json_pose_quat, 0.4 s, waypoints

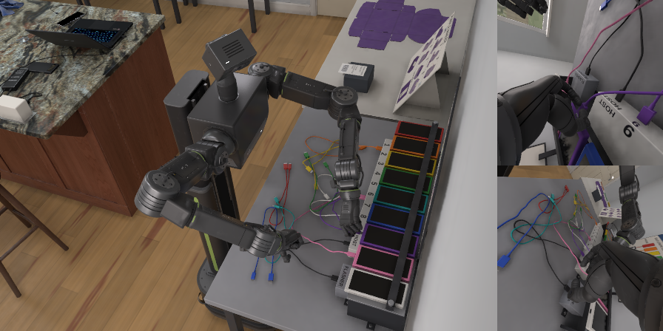R 384 -347 161, 34 0 -94, 0 100 0, 16, tips 14 19 91, 14 59 92, 6 37 62, -8 34 55, -18 33 50. L 532 -175 102, 50 -4 -86, 15 99 4, 3, tips 15 -27 91, 15 -48 92, 5 -38 52, -8 -37 47, -18 -36 43. Base. Camera 712 -1091 1370, -35 61 -71, 91 39 -11
{"right": {"position": [0.384, -0.347, 0.161], "rotation": [0.173, 0.001, 0.985, 0.002], "gripper": 0.016, "thumb": [0.014, 0.019, 0.091], "index": [0.014, 0.059, 0.092], "middle": [0.006, 0.037, 0.062], "ring": [-0.008, 0.034, 0.055], "little": [-0.018, 0.033, 0.050]}, "left": {"position": [0.532, -0.175, 0.102], "rotation": [0.261, 0.078, 0.962, -0.002], "gripper": 0.003, "thumb": [0.015, -0.027, 0.091], "index": [0.015, -0.048, 0.092], "middle": [0.005, -0.038, 0.052], "ring": [-0.008, -0.037, 0.047], "little": [-0.018, -0.036, 0.043]}, "base": [0.000, 0.000, 0.000]}

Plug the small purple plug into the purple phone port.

{"right": {"position": [0.385, -0.347, 0.160], "rotation": [0.171, -0.001, 0.985, 0.001], "gripper": 0.017, "middle": [0.006, 0.036, 0.061]}, "left": {"position": [0.537, -0.173, 0.103], "rotation": [0.208, 0.047, 0.976, 0.055], "gripper": 0.001, "thumb": [0.019, -0.053, 0.072], "index": [0.021, -0.025, 0.072], "middle": [0.005, -0.038, 0.053]}, "base": [0.000, 0.000, 0.001]}
